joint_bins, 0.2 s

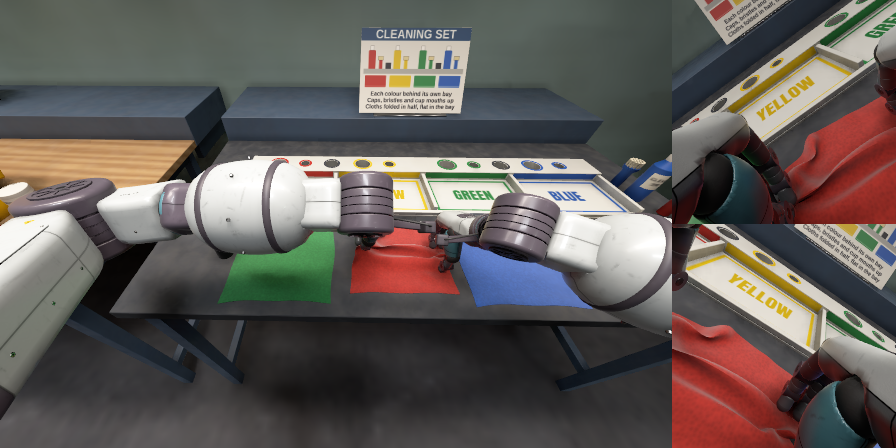R joints 81 68 -60 135 38 -79 69, 604 -259 22, 1 -1 -100, 100 -8 1, 50, tips 21 23 153, 30 93 155, 5 93 154. L joints 106 27 -84 125 39 -96 87, 613 -71 51, 0 0 -100, -100 7 0, 0, tips 22 -54 150, 30 -67 153, 6 -68 153. Torso joints 351. Base. Head 0 46. Camera 241 0 502, 70 0 -72, 0 -100 0

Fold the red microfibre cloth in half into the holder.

128 128 128 128 128 128 128 107 128 128 128 128 128 128 128 128 128 128 128 128 128 128 128 128 0 128 128 128 128 128 128 128 128 128 128 128 128 128 128 128
